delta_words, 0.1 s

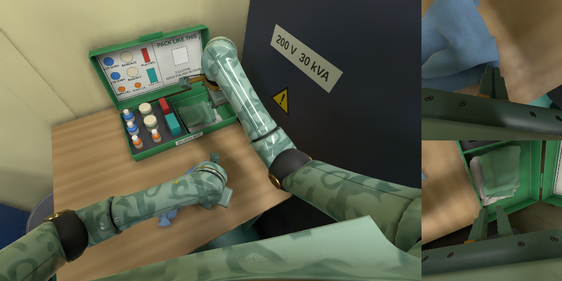R 6 451 455, -7 95 32, -40 -32 86, 17. L 6 601 189, 7 98 17, 93 0 -38, 2. Base. Head -11 56. Camera 616, 0 83 56, 100 0 0

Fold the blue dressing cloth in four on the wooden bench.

R right 0 L left 1 up 1 near 1 tipaway 0 open 2 B500500500 E500500
